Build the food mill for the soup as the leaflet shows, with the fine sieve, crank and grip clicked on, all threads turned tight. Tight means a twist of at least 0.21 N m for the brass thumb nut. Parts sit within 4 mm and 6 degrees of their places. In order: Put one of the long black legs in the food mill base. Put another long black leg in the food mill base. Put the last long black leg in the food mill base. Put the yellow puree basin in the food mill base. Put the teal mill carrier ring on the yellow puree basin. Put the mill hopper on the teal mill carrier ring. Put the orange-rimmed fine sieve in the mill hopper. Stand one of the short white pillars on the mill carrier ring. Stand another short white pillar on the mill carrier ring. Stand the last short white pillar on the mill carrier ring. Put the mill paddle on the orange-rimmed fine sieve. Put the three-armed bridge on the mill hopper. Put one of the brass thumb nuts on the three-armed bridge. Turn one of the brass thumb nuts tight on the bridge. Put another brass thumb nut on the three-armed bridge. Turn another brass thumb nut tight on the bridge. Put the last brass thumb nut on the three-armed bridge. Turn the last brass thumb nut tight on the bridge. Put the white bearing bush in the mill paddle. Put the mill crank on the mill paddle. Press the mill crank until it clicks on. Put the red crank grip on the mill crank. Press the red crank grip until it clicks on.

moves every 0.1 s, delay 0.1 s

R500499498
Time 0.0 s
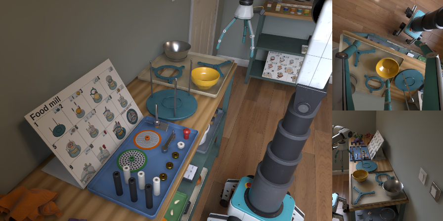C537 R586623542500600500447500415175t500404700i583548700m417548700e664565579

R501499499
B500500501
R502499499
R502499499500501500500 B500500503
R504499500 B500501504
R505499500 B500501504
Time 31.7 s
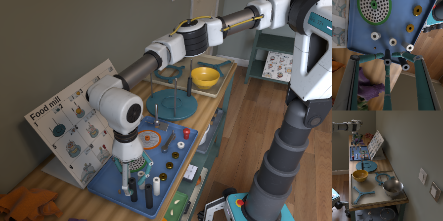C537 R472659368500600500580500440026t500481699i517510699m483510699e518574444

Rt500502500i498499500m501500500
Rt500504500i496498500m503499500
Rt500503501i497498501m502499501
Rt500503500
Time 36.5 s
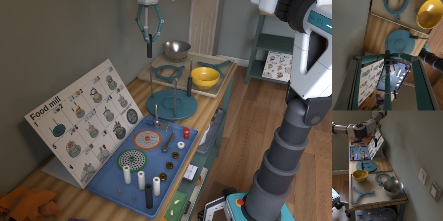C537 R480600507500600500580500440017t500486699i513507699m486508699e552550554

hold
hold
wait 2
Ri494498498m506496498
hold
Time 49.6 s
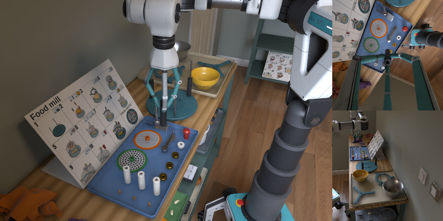C537 R496617416499600499590500457017t500485699i513507699m487507699e515555502

R518473570
R518473570
R517473570
R517473568
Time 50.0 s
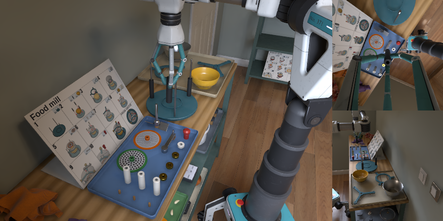C537 R501609438500600499590500457017t500485699i513507699m487507699e524552523

R516475565
R515478557
R513482548
R510491533e527498527
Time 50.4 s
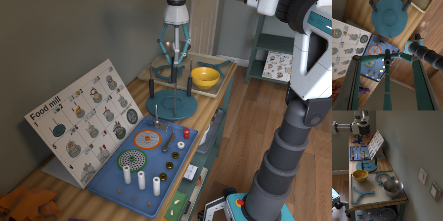C537 R505601459500600499590500457017t500485699i513507699m487507699e536550540

R506500520e519499518
R503504509
hold
R502501500501500500500
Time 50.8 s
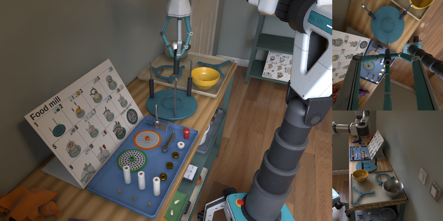C537 R508600468500600499590500457017t500485699i513507699m487507699e543550546

hold
R502499499
hold
hold
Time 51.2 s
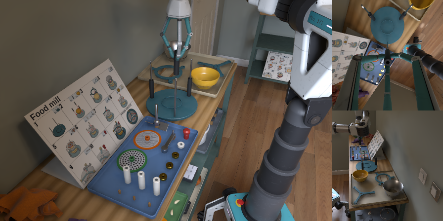C537 R508600469500600500590500457017t500485699i513507699m487507699e543550546

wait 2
R501505503
R501511507
R501514508t500505499i492496497m509494497
R501513505
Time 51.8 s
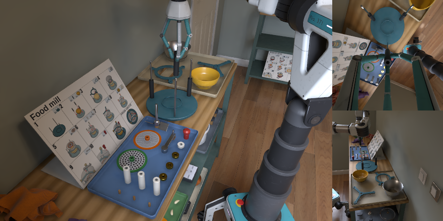C537 R508602470500600500590500457017t500485699i513507699m487507699e544550547

R501511502
R501510499
R502507499
hold
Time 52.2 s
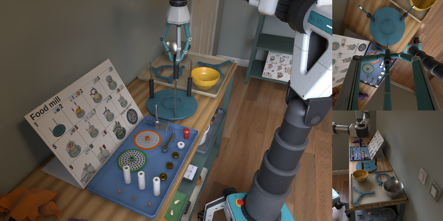C537 R507606471500600500590500457017t500485699i512507699m487507699e545552549

hold
hold
hold
R501509499
R501521499
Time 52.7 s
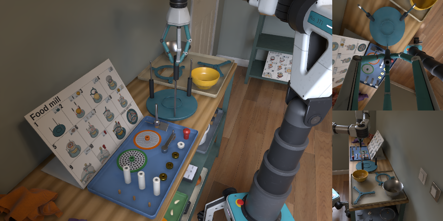C537 R508607471500600500590500457017t500485699i512507699m487507699e545552549

R501537499
R501549499
R501560500
R501565500i493497498m510496496
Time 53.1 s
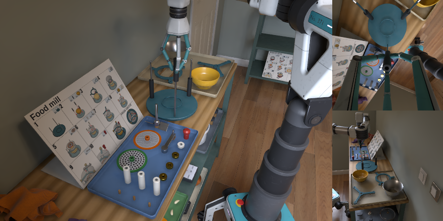C537 R508618471500600500590500457017t500485699i512506699m486506699e546556549

R501564500
R502562500e506519503
R501559500e505517502
R501553500
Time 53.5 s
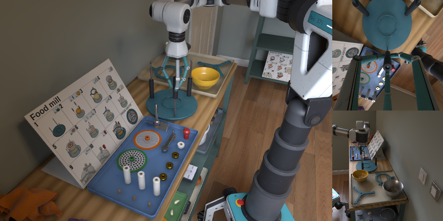C537 R507639471501600500590500457017t500485699i513506699m486507699e547563550

R501543499
R502533499
R501523499
R501516499t500504499i494499498m507496498
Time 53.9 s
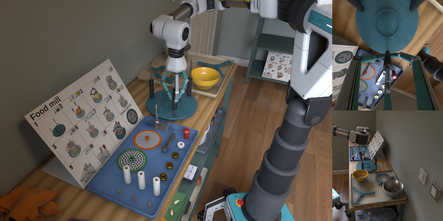C537 R507652472500600500590500457017t500485699i513506699m487507699e547567549

R501509499t500501499i498500499m502499499
Rt500499500i501500500m499500500
Rt500498500i501500500m499501500
Rt500498500i502501500m499501500
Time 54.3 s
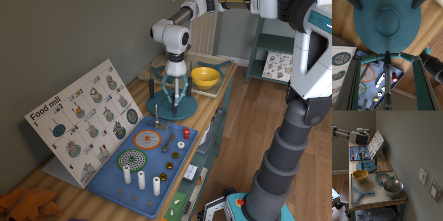C537 R507656472500600500590500457019t500484699i514506699m485508699e547569549

Rt500497500i502501500m498501500
Rt500494500i505503500m495503500
Rt500494500i505504500m495503500
Rt500495500i504504500
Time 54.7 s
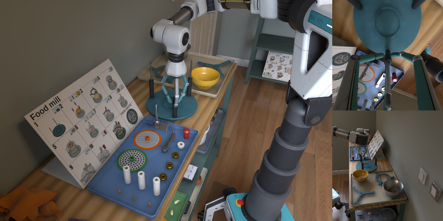C537 R507656472500600500590500457029t500479699i518509699m481510699e547569549

hold
hold
hold
R501489499
R501477499m500501500
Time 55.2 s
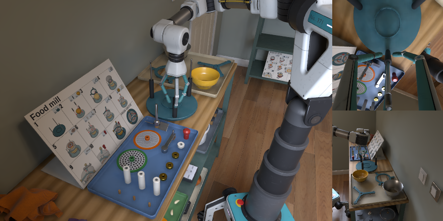C537 R507656472500600500590500457035t500475699i521512699m479511699e547569549

R501460499
R502447499
R501435499
R503430500e503475506
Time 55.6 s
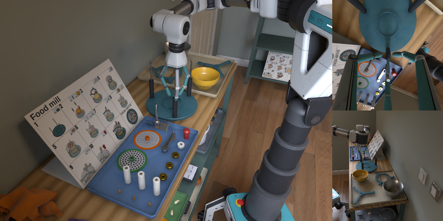C537 R507644472500600500590500457036t500475699i521512699m479512699e548566550

R506428506500499500500e508474509
R511432514500497500500t500497500i504502500m497502500e516475514
R519444528500495500500t500491500i508505500m492504500
R527460542500493499500t500486500i512507500m488507500
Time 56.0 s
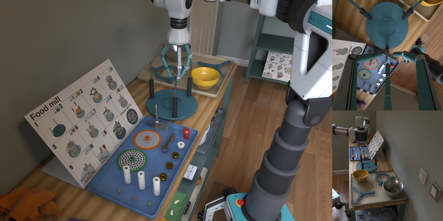C537 R509622474499600500591500458040t500473699i523513699m477513699e549558552

R534478553500492499500t500484500i514508500m485508500
R538492559501490499500t500484500i515509500m485509500
R539500560501490500500t500484500i515509500m485509500
R539504560501490500500t500483500i515509500m485509500
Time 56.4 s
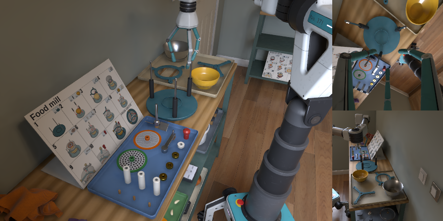C537 R519615491500600500594500467082t500452699i541524699m459524699e565555562

R539505561500490500500t500483500i515509500m485508500
R539505561500490499500t500483500i515509500m485508500
R540506561500490500500t500484500i515508500m485508500
R539507561501490500500t500484500i515508500m485509500e588495505
